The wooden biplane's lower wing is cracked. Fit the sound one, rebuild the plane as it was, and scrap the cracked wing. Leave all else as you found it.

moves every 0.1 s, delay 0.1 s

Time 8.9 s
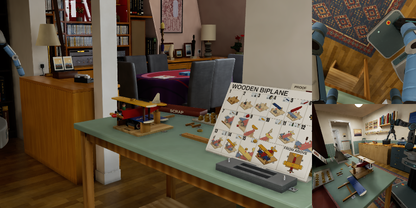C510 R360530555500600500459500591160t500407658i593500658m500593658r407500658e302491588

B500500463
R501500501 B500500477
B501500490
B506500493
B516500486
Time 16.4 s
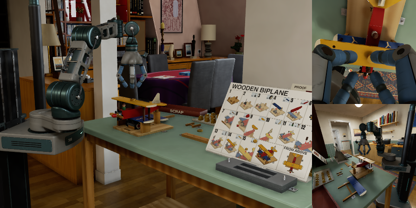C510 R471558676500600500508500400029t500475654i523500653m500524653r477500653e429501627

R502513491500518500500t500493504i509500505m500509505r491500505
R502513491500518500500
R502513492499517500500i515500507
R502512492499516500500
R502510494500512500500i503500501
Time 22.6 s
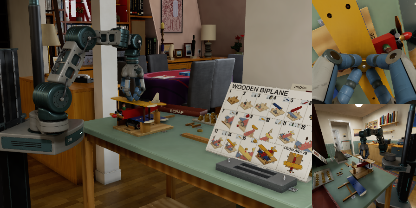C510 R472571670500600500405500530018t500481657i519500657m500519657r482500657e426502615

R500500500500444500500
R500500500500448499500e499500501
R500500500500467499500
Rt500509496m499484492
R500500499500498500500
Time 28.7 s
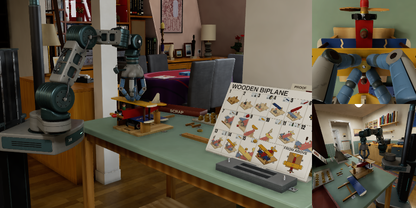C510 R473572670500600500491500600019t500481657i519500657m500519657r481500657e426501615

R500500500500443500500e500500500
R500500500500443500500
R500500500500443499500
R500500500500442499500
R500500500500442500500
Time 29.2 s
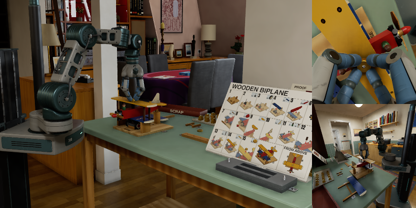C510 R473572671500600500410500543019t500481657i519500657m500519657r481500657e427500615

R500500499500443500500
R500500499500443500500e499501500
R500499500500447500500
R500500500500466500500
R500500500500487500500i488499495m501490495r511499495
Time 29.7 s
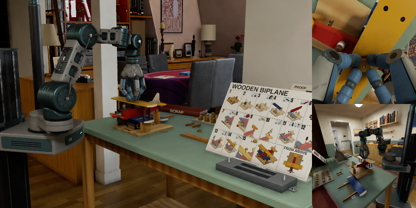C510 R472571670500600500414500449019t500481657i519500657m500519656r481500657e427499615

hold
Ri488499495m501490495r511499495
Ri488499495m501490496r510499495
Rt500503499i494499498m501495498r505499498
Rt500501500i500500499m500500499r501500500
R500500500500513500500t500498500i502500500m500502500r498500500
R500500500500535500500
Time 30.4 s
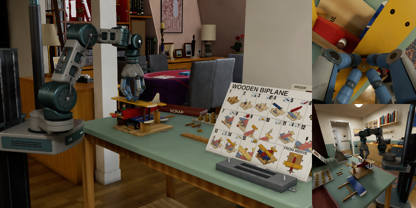C510 R472571670500600500417500445020t500480657i520500658m500519657r480500657e427499615

R500500499500551500500m500501500
R500499500500557500500
R500499500500558500500e498504500
R500500500500557500500
R500500499499557500500t500499500i501500500m500501500r499500500
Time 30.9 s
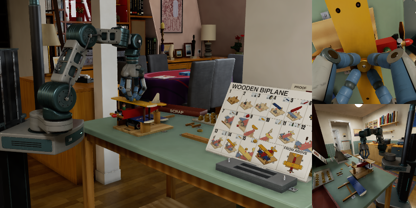C510 R473571670500600500407500536024t500478657i522500658m500521657r478500657e427499615

R500500500500557500500
R500501500500557500500
R500500500500557500500i501500500e499504501
R500500500500557500500m500501500r499500500
R500500500500557500500
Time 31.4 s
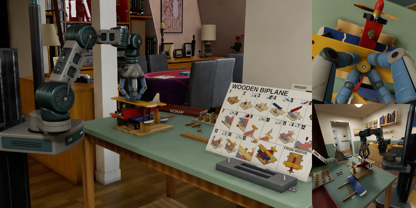C510 R473571670500600500483500599026t500477657i523500658m500522657r477500657e426500615

R500500500500557500500
R500500500500557500500
R500500500500557500500t500499501m500501501
R500500499501557500500e499505500
R500500500501557500500
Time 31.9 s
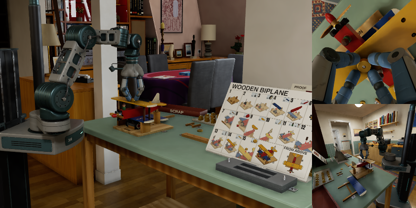C510 R472571670500600499577500564028t500477657i523500658m500523657r477500657e426501616

R500499500500558500500
R500500500500557500500
R501501500500557500500
R500500499501557500500
R500500500501557500500e499504500
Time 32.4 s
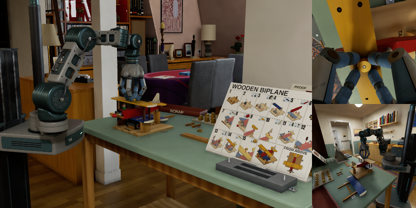C510 R472571670500600499594500466029t500476658i523500658m500524658r477500657e426502616

R500500500500557500500
R500500500500557500500
R500501500500557500500
R500500500500558500500e498504500
R499500500500558500500t500506500i495500500m500494500r504500501
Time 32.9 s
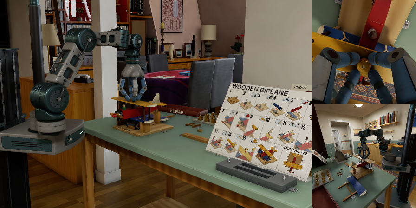C510 R473571670500600500519500402029t500476658i523500658m500524658r477500657e425504616

R500500500500557500500
R500500500500544500500t500506500i495500500m500494500r504500501
R500500500500522500500t500500499i500500499m500499499r506500499
R500500500500493500500t500504498i495500498m500495498r504500498
R500501500500465500500t500507496i490500495m500490495r508500495
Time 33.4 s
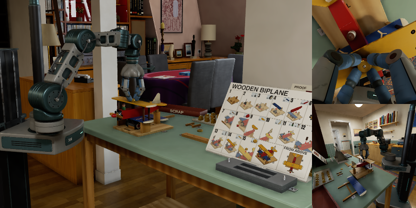C510 R472571670500600500451500413022t500480658i521500658m500521658r480500658e425504616

R500500500500448500500t500510496i485500494m500486494r512500494e499500499
R500500500500443500500m500486493r512500494
R500500500500443500500i487500494
R500500500500443500500
R500500500500443500500
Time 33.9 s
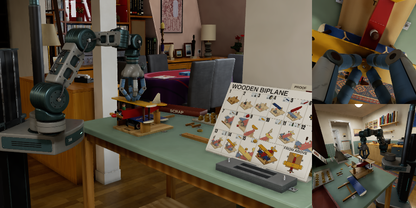C510 R472572670500600500540500408019t500481658i519500658m500519658r481500657e425504616

R500500500500442500500e500500500
R500499500500442500500
R500499500500443500500
R500500500500443500500
R500500500500443500500
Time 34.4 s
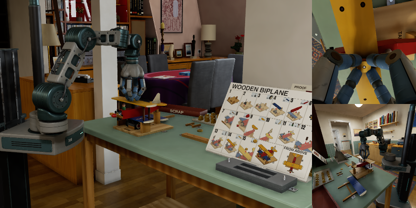C510 R472571670500600500599500489019t500481658i519500658m500519658r481500657e425502616

R500500500500443500500e501500501
R500500500500443500500
R500500500500443500500
R500500500499442500500
R500500500499442500500
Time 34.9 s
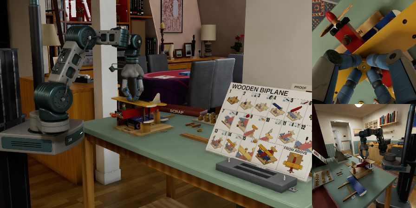C510 R473571670500600500560500580019t500481658i519500658m500519658r481500657e426501615

R499500500500443500500e500501501
R500500500500443500500
R499500500500443500500
R500500501500443500500
R500500500500443500500
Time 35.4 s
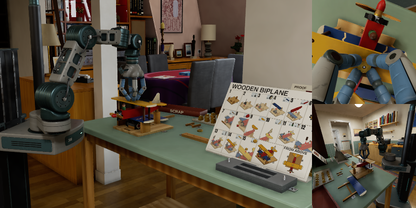C510 R472571670500600500471500596019t500481658i519500658m500519658r481500657e426501615

R499500500500442500500
R500500500500443499500
R500500500500443499500e499500501
R499500500500443500500
R499500500500443500500
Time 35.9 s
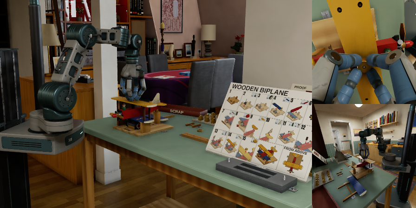C510 R473571670500600500401500513019t500481658i519500658m500519658r481500657e427499615

R500500500500442500500
R500500500500455500500
R500500499500477500500
hold
hold
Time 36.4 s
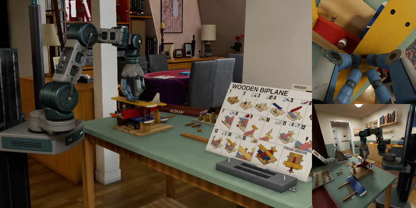C510 R473571670500600500417500444019t500481658i519500658m500519658r481500657e427499615

hold
R500500500500501500500t500504498i493500497m501493497r506500498
R500500500500505500500t500499500i501500500m500499500r501500500
R500500500500524500500t500498500i502500500m500502500r498500500
R500500500500545500500t500496500i504500500m500504500r496500500e499504501
R500500500500555500500
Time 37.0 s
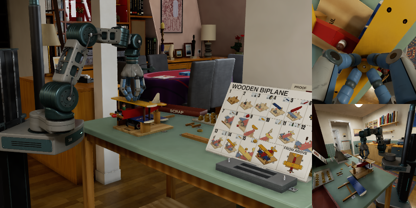C510 R472571670500600500410500456022t500479658i521500658m500520658r480500658e427498615

R499500499500557500500
R500500500500557500500
R500500500500557500500
R500499500500557500500e499504501
R500500500500557500500
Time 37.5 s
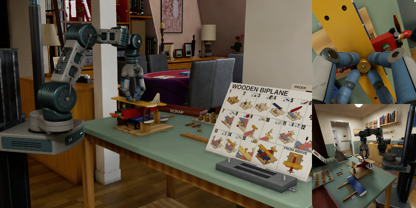C510 R472571670500600500416500554028t500477658i524500658m500524658r477500658e426499615

R500500500500557500500
R500500500500557500500
R500500500500557500500
R500500500500557500500
R501500500500558500500e500505502
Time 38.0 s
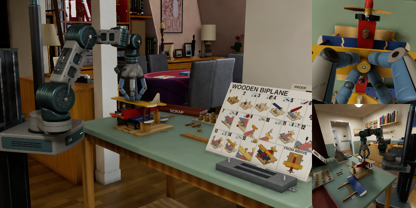C510 R472571670500600500504500600028t500477658i524500658m500524658r477500658e426500615

R501500500501558500500
R499500500501557500500
R500500500500557500500
R500500500500557500500
R500500500500557500500
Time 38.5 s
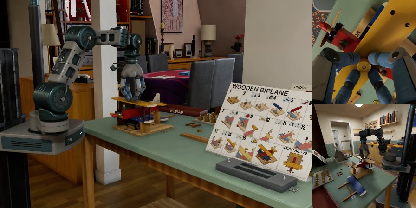C510 R472571670500600500588500547028t500477658i524500658m500524658r477500658e426502616

R500500499501557500500e499505500
R501500500501557500500
R500500500500557500500
R500500500500557500500
R500500500500557500500
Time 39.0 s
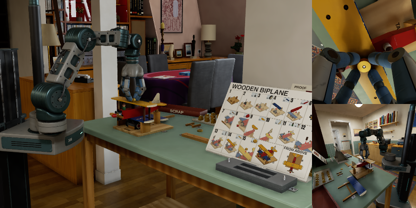C510 R473571670500600500585500447028t500477658i524500658m500524658r477500658e426503616

R499500499500557500500e498504500
R500500500500557500500
R500500500500557500500t500506500i494500500m500494500r506500500
R500500500500557500500
R500500500500554500500t500506500i494500500m500494500
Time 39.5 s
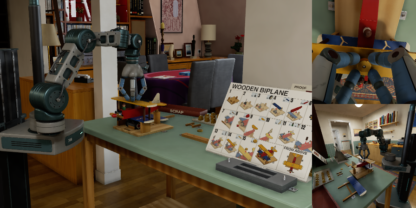C510 R472571670500600500498500400026t500478658i523500658m500523658r477500658e425504616

R500500500500534500500t500502499i497500499m500498499r502500499
R500500500500508500500t500505497i493500496m500493496r506500496e499503501
R500500500500478500500t500508496i488500494m500488494r511500495
R500500499500456500500t500510495i486500493m500486493r513500493
R500499500500445500500t500509496r513500494
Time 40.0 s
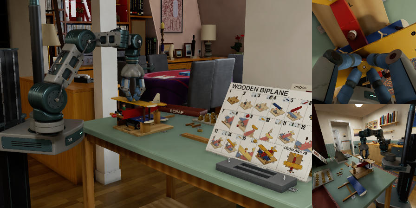C510 R473571670500600500455500411020t500481658i520500658m500520658r481500657e425505616

R500499500500442500500r512500494
R500499500501442500500e499500498
R500499500501443500500
R500499500500443500500
R500499500500443500500
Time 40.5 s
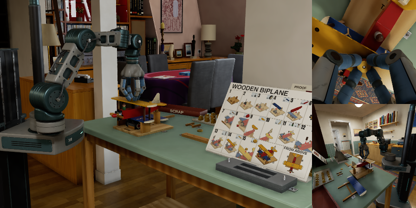C510 R472571670500600500558500419019t500481658i519500658m500519658r481500657e425504616

R500499500500442500500
R500499499500442500500
R500499500500443500500
R500499500500443500500
R499499500500443500500e500501501
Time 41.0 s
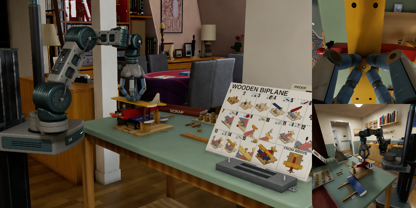C510 R473571670500600500600500510019t500481658i519500658m500519658r481500657e426502615

R500499500500443500500
R500499500500443500500
R500499500500442500500
R499499500500443500500
R499499500500443500500
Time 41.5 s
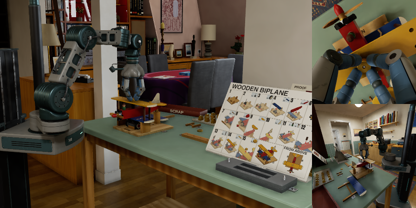C510 R473571670500600500551500586019t500481658i519500658m500519658r481500657e426501615

R500499500500443500500
R500499500500443499500
R500500500500443499500e498502501
R499499500500442500500
R499499499500442500500
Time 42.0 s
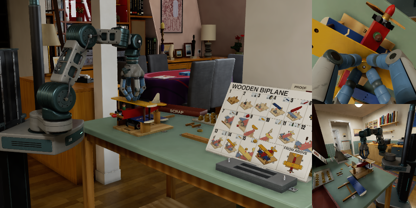C510 R473571671500600500443500582019t500481658i519500658m500519658r481500657e426500615

R500500500500443500500
R500499500500443499500
R500499500500443499500
R500499500500443500500
R500499499500447500500
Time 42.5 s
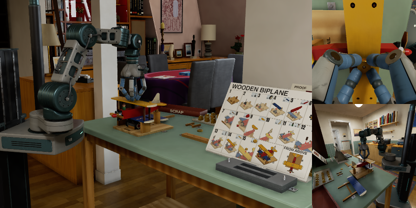C510 R473571671500600500400500502019t500481658i519500658m500519658r481500657e427499615

R500500499500466500500
R499499500500487500500
hold
R500500500500500500500
hold
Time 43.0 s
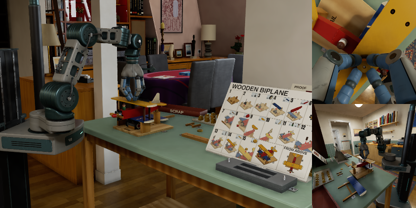C510 R473571671500600500417500444019t500481658i519500658m500519658r481500657e427498615

hold
Rt500504498i493500497m500493497r506500497
R500499499500504500500t500499500i501500500m500501500r501500500
R500499499500522500500t500498500i502500500m500502500r498500500e498504500
R500500500500542500500t500496500i504500500m500504500r496500500
R499500500500552500500
R500500500500553500500
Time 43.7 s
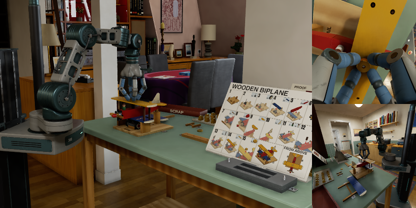C510 R472571670500600500402500482026t500477658i522500658m500522658r478500658e427499615

R500500500500553500500
R500500500500553500500
R500500500500554500500e499504502
R500500500500554500500
R500500500500553500500
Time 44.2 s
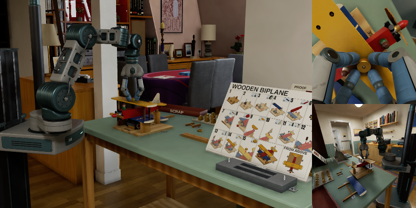C510 R473571670500600500423500564028t500476658i524500658m500523658r477500657e426500615

R501500500500553500500
R501500500500553501500
R500500500500553500500
R500500500500553500500e499504501
R499500500500553500500
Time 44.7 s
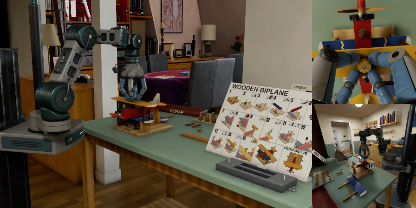C510 R473571670500600500518500598028t500476658i524500658m500523658r477500657e426500615

R499500499500553500500
R500500500500553500500
R501500500500554500500
R500500500501554500500
R500500500501553500500e499505500
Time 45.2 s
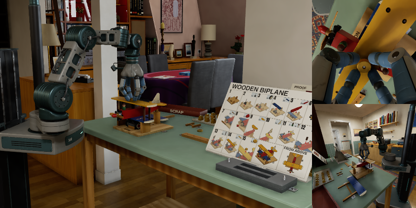C510 R472571670500600499587500549028t500476658i524500658m500524658r477500657e426501616

R500500500500553500500
R500500500500553500500
R500500500500553500500
R500500499500553500500
R500500500500553500500
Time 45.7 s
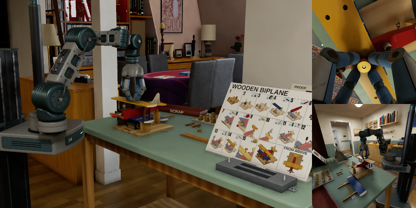C510 R473571670500600500585500447028t500476658i524500658m500524658r477500657e425503616

R500500500500553500500
R500500500500554500500t500506500i494500500m500494500r505500500e498505500
R500500500500554500500
R500500500500550499500t500506500i494500500m500494500r505500500
R500500500500531499500t500503498i496500498m500497498r502500499
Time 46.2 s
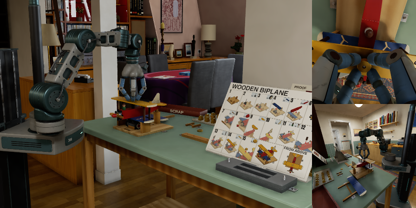C510 R473571670500600500504500400023t500479659i521500659m500521659r479500658e425504616

R500500500500508500500t500505497i492500496m500492496r507500497
R500500500500480500500t500508495i487500493m500487493r511500494
R500500500500458500500t500509496i486500493m500486493r512500494
R500499500500448500500r512500494e500499500
R500499500500446500500
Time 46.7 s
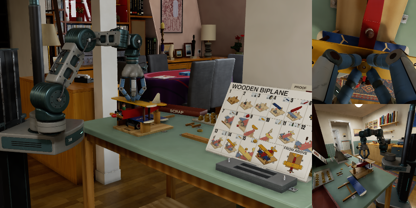C510 R473571670500600500525500403020t500481657i520500657m500520657r481500657e425504616

R500499500500446500500
R500499500500446500500
R500499499500447501500e501500499
R500499500500447501500
R500499500500447500500
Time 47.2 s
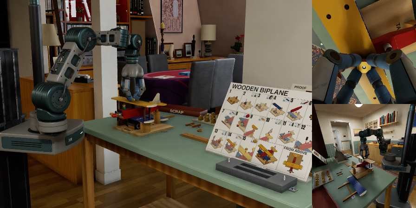C510 R473571670500600500594500467020t500481657i520500657m500520657r481500657e425503616

R500499500500446500500
R500499500500447500500
R500499500500447500500e500500500
R500499500500447500500
R499499500500446500500
